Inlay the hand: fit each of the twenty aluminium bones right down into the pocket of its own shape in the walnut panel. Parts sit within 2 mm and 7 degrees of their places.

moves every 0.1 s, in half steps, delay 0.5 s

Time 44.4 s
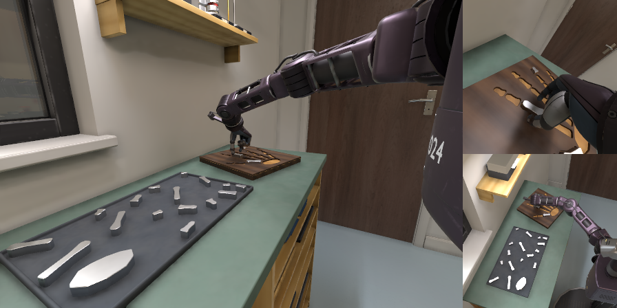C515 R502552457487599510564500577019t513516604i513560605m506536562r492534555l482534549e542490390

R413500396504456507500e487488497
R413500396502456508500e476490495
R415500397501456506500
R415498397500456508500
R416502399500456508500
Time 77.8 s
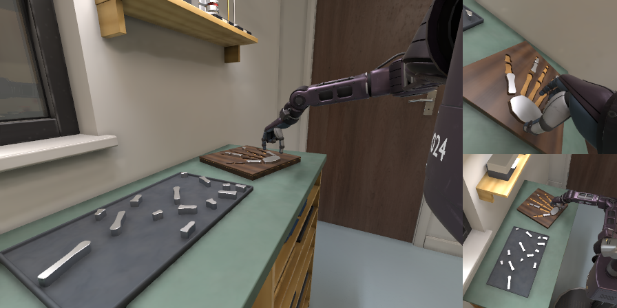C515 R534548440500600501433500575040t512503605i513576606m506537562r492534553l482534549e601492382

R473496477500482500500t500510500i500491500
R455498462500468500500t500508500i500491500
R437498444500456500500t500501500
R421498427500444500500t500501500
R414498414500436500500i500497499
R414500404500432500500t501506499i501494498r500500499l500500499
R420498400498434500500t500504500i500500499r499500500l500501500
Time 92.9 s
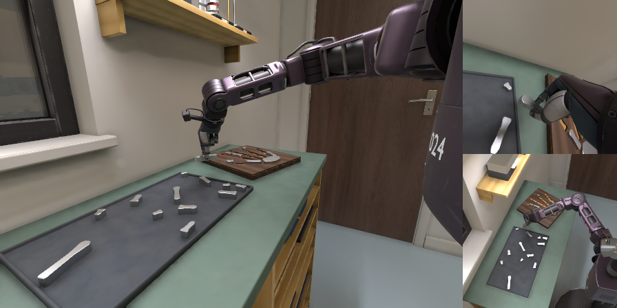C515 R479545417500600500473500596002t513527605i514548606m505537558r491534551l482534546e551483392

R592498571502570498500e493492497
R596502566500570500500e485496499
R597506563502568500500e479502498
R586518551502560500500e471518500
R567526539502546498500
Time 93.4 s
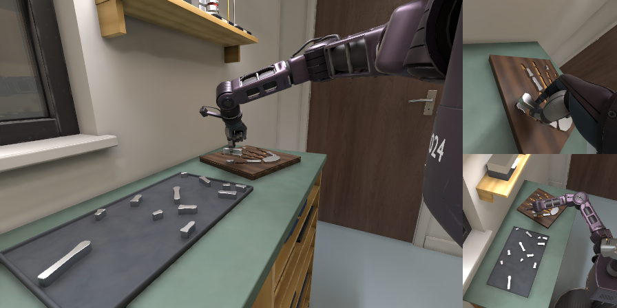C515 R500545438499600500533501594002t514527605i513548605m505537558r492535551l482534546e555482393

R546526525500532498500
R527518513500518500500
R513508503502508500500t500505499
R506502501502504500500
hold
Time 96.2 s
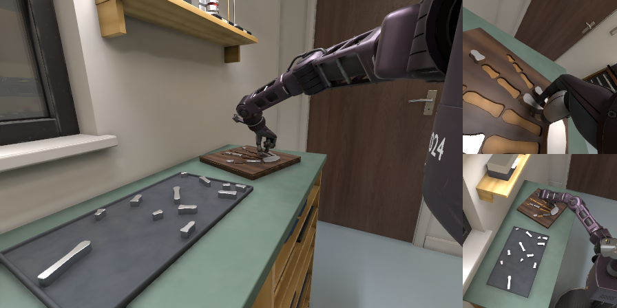C515 R528556457497600498583504556002t513527604i513548605m505537558r492535551l482534546e549488392

R500498500
hold
hold
hold
hold
hold
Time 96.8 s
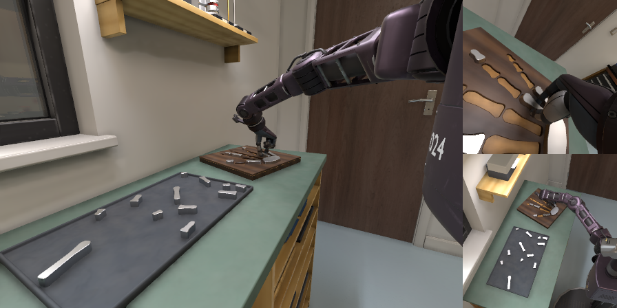C515 R528556457497600498583504556002t513527604i513548605m505537558r492535551l482534546e549489392

R501500496t500502499i500498499
Rt499500500i500499500
Rt500498500i500502500
Rt500496500i499505500
R502498498t500496500i499506500
R502494498
R502486498t500499500
R499476496t500501500i500503500m500500501r500500501l500500501
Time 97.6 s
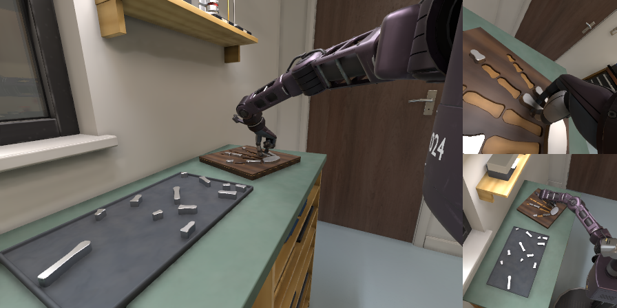C515 R528556457497600498583504556003t513527604i513548605m505537558r492535551l482534546e549489392

R492466491502496500500t500501500m500500502r500500502l500499502
R481462488502490502500m500499503l501499502
R460466476505482503500r500500502l501499502
R441474463505472503500m500500502r500500502
R419484445507462505500l500500502e512474499
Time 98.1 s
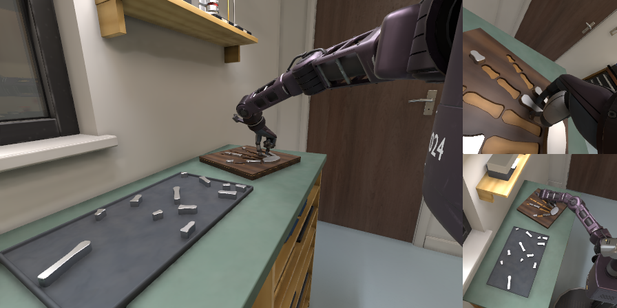C515 R528555457497600498583504556010t513522604i513554605m505537558r492535551l482534546e549488392

R408492433508454507500m500501501l500500501e508480500
R404498424508450509500r500499501e506482499
R408498421506450509500m500500501
R413500414506450509500m500500501
R416498411506450509500
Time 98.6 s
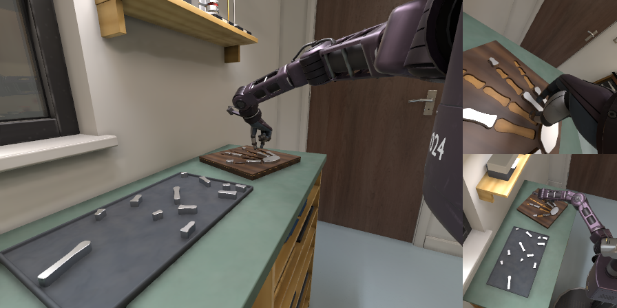C515 R521548453495600500576503565010t513523604i513556605m505536561r492534554l482533549e553483393

R419498407504450509500e489492498
R422500400502450510500e483492497
R425500395502450510500e485492497
R430500392502450510500e483500497
R435498387500450510500e481508498
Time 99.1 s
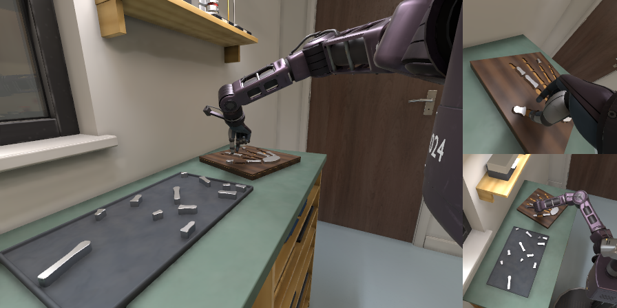C515 R498547435488599503542502591010t513523604i513556605m505536562r492534555l482533550e554478392

R439500384498450511500e481510498
R442500379498450511500
R445502373498450511500
R448514368496450509500e457508491
R454526369495452507500e448512486
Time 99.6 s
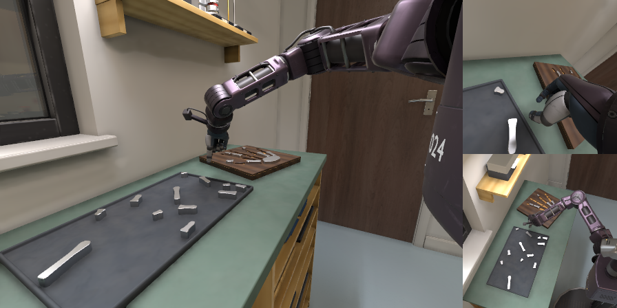C515 R478547409480598500500500600010t513523604i513556605m505536562r492534555l482533550e550477392

R462534379495456507500e448518484
R471532402495466507500e454520485
R481526430497476505500e467516489
R489516457498486502500e480516492
R496510480e493512497
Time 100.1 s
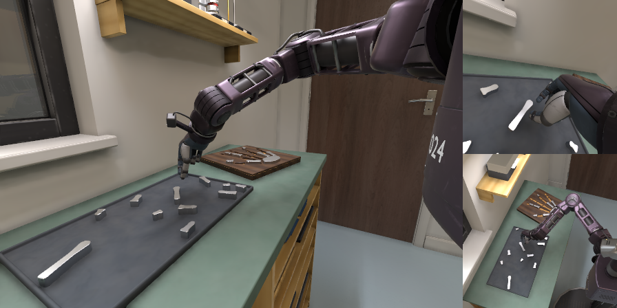C515 R464548378474596488458500591010t513523604i513556605m505536562r492534555l482533550e541479390

R498500492500498500500
hold
hold
hold
hold
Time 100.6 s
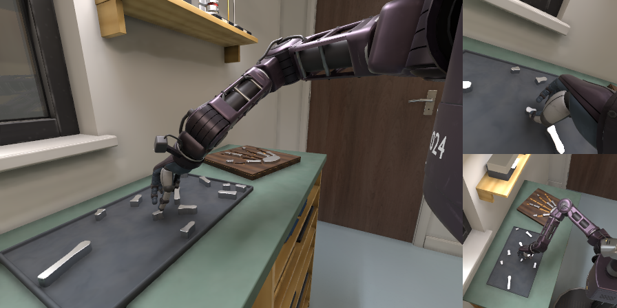C515 R457555356475594479435500576010t513523604i513556605m505536562r492534555l482533550e530484386

R502500500
R500500502
hold
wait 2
R502510498
R502522498
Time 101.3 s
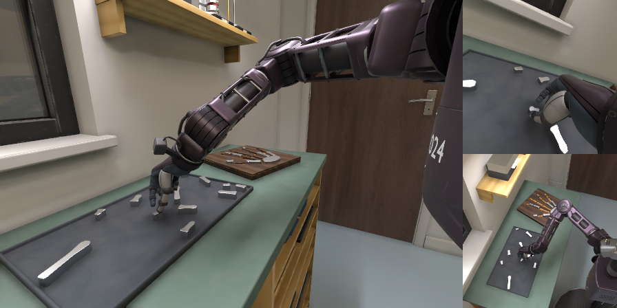C515 R457556355475594478434500575010t513523604i513556605m505536562r492534555l482533550e530484386

R502522498
R499512496
R499504496
hold
R502500498
hold
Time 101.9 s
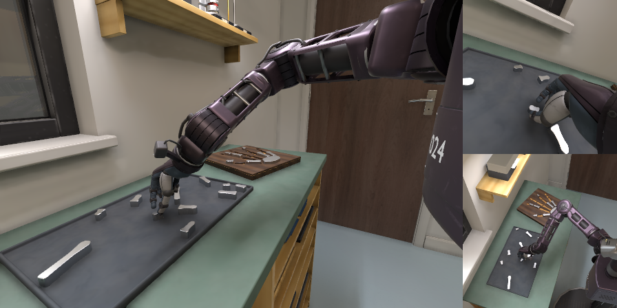C515 R457558356475594478434500575010t513523604i513556605m505536562r492534555l482533550e530485386

hold
Rt500505500i500495500
hold
Ri500495500
Rt500504500i501494500
Rt500504500i501495500
Rt500504500i501494500
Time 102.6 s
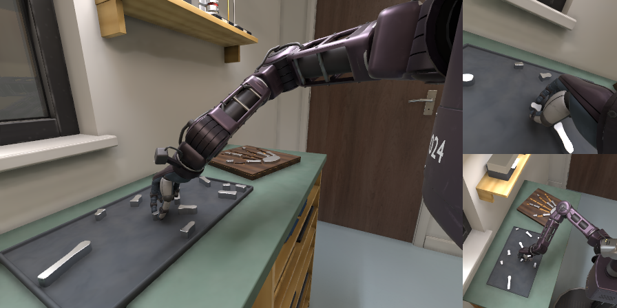C515 R457560356475594478434500575010t513523604i513556605m505536562r492534555l482533550e529487386

Rt500502499i500497499
Rt500503498i500496498m500500498r500500499l500500499
R500494498r500500498l500500498
R500484498t501506499i501495499m500500497
R501470504r500500498l501501498
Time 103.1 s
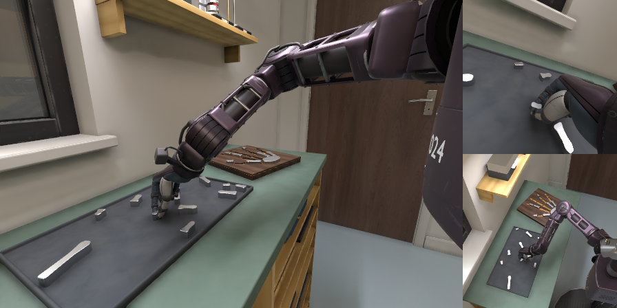C515 R457560356475594478434500575002t513529605i513550606m505536562r492534555l482533550e529487386

R502464512500504500500
R506460527500512500500e518472507
R508460547500522500500e524470509
R512462569500532500500
R517468588500540500500
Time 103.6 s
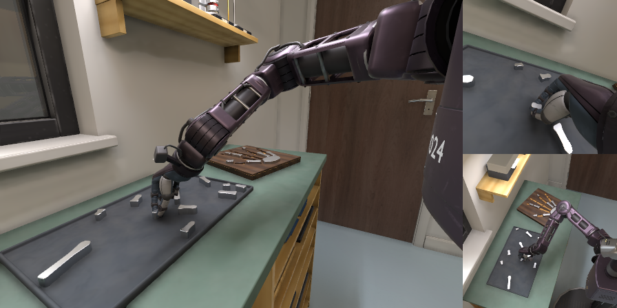C515 R457559356475594478434500575001t513529604i513548605m505537561r492534554l482533549e530486386

R522474597500546500500
R525480599500546500500e530492508
R530488596502546500500e530494508
R531492591502546500500e526498507
R531492581502542500500e522502506
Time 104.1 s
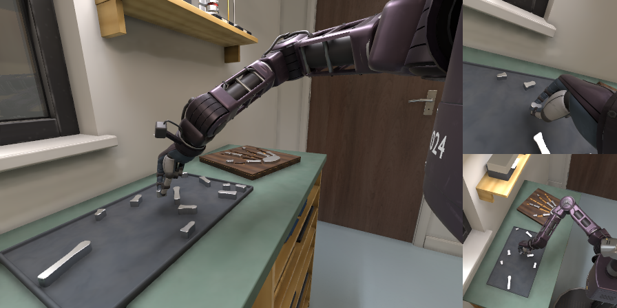C515 R458549365472594481445500583000t513530605i514549606m505536559r492534552l482534547e535480388

R528488564500534500500e515496503
R518488539502522500500e511496502
R510492516
hold
R500498498500500500500
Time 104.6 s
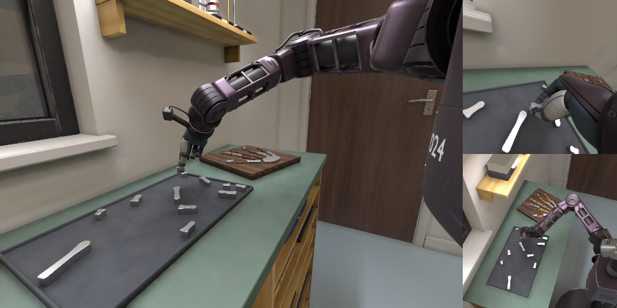C515 R464545390467594493481500598000t513530605i513549606m505536559r492534552l482534547e543479390

hold
hold
hold
hold
R499498496
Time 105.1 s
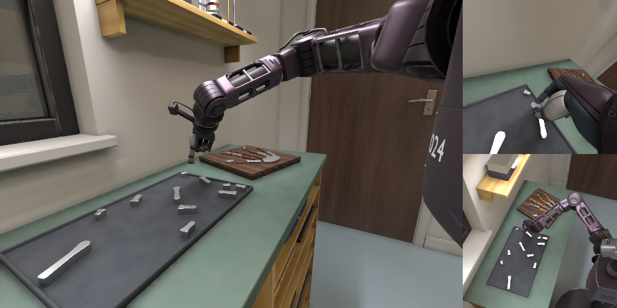C515 R468543400467594499498500600000t513530605i513549606m505536559r492534552l482534547e545479391

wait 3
B500497501
B498487503
R502500498 B497472505
B495460508
B495451510
B494450510
B495453509
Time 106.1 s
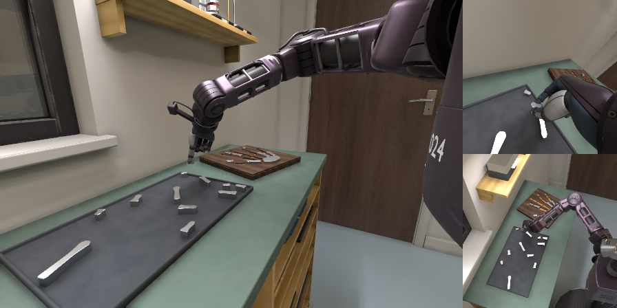C515 R468543400467594499498500600000t513530605i513549606m505536559r492534552l482534547e545478391

B496461508
B497472506
B498487503
hold
hold
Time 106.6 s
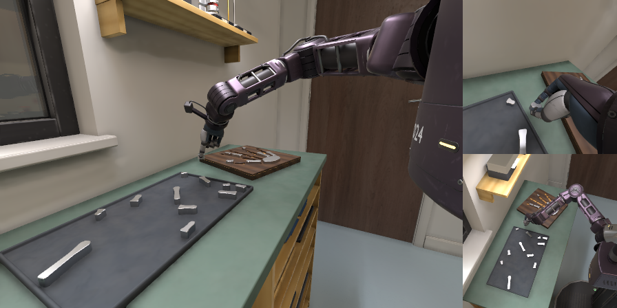C515 R475544415467594498495500600000t513530605i513549606m505536559r492534552l482534547e552479408

hold
hold
hold
hold
hold
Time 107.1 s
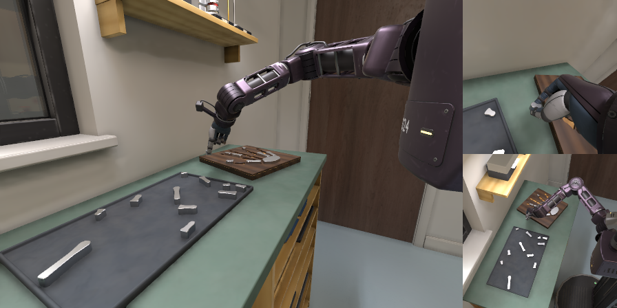C515 R479543424467594498494500600000t513530605i513549606m505536559r492534552l482534547e556478418

R501500506500504500500
R506502521500510500500
R511508545500520500500
R516510566500532500500
R519508590500544500500
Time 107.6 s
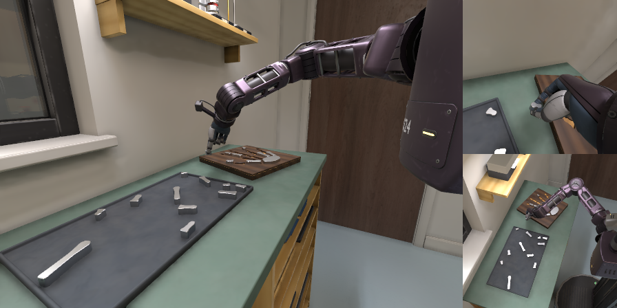C515 R479543424467594498494500600000t513530605i513549606m505536559r492534552l482534547e556479418

R523502608502550500500e483504495
R526504615502554500500
R526506615502554500500
R523518599502548500500
R517526582502540500500
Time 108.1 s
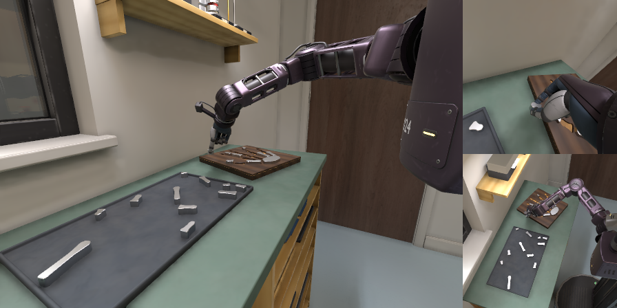C515 R480545432467594502507501600000t513530605i513549606m505536559r492534552l482534547e556480418

R511526555502526500500
R506518529502514502500
R505508513502508502500
R503504504
hold
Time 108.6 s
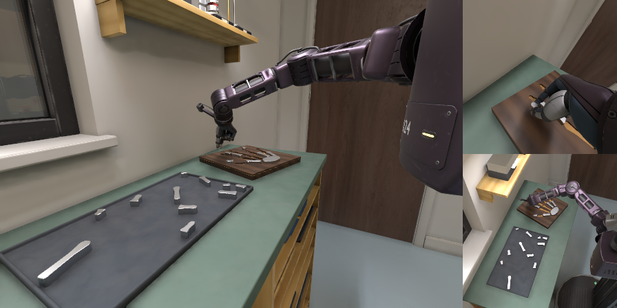C515 R486547460471594516548500587000t513530605i513549606m505536559r492534552l482534547e549483416

hold
hold
hold
hold
hold
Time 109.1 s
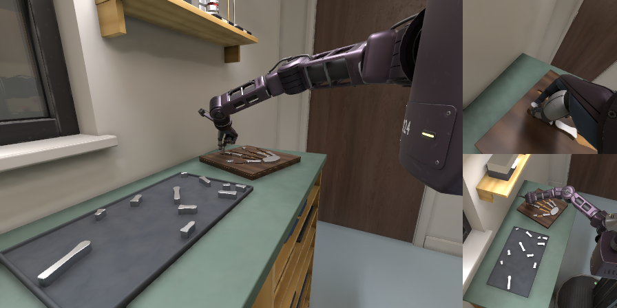C515 R488552469473594520560500580000t513530605i513549606m505536559r492534552l482534547e544488414

R501506496502506498500
R501514494505512495500
R499518494
R499514496
R502510498
R504506497
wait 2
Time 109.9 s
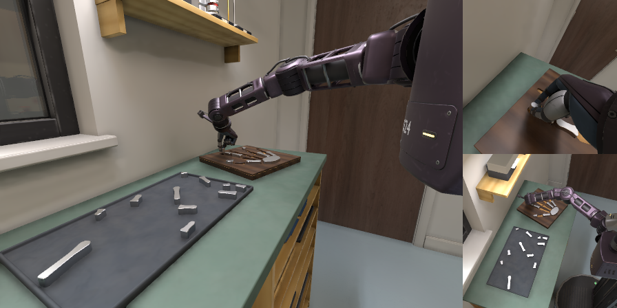C515 R488553469476594522563498577000t513530605i513549606m505536559r492534552l482534547e541490413

hold
hold
hold
R500500498t500502499i500497499m500500499
Rt500501500i500499500m500500499
